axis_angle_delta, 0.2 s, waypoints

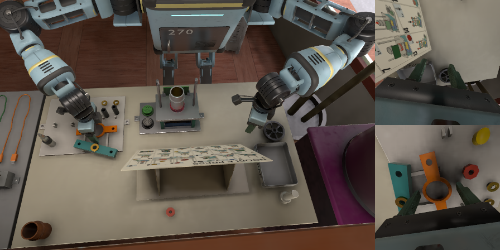R 399 -404 22, 0 1 -100, -100 -4 0, 88. L 459 183 143, 0 0 -100, -91 42 0, 54. Base. Camera 808 -98 866, -44 6 -90, 7 100 4

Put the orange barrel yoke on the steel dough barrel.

right position: 0.0 0.0 -0.4; rotation: -0.44 -0.84 0.31 0.1
left position: 0.0 0.0 0.0
base: 0.0 0.0 0.0
